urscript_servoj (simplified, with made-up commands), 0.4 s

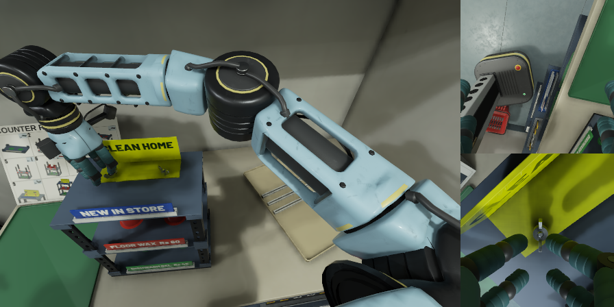R joints 105 -3 -100 54 -74 90 31, 538 42 1220, 3 -1 -100, -91 -42 -3, 14, tips 18 -16 131, 19 15 130, -19 16 131, -19 -16 131. L joints 117 104 -117 124 -91 91 13, 333 402 1121, -1 -9 -100, 99 -17 0, 112, tips 19 66 131, 19 -66 131, -19 -66 131, -19 66 131. Torso joints 873. Base. Head -32 44. Camera 123 -40 1577, 61 -38 -70, -53 -85 0
right: servoj([1.8386, -0.0550, -1.7405, 0.9367, -1.2855, 1.5742, 0.5407])
right: rq_move(222)
right: set_thumb([0.018, -0.016, 0.131])
right: set_index([0.019, 0.015, 0.130])
right: set_middle([-0.019, 0.016, 0.131])
right: set_ring([-0.019, -0.016, 0.131])
left: servoj([2.0385, 1.8066, -2.0495, 2.1725, -1.5845, 1.5898, 0.2223])
left: rq_move(0)
left: set_thumb([0.019, 0.066, 0.131])
left: set_index([0.019, -0.066, 0.131])
left: set_middle([-0.019, -0.066, 0.131])
left: set_ring([-0.019, 0.066, 0.131])
set_torso([0.873])
set_base([0.000, 0.000, 0.0000])
set_head([-0.5569, 0.7703])

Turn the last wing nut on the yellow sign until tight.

right: servoj([1.8095, 0.0460, -1.6620, 1.0749, -1.3409, 1.6087, -0.5674])
right: set_thumb([0.019, -0.016, 0.131])
left: servoj([2.0385, 1.8070, -2.0495, 2.1721, -1.5845, 1.5898, 0.2215])
left: set_middle([-0.019, -0.067, 0.131])
set_base([0.000, 0.000, 0.0002])
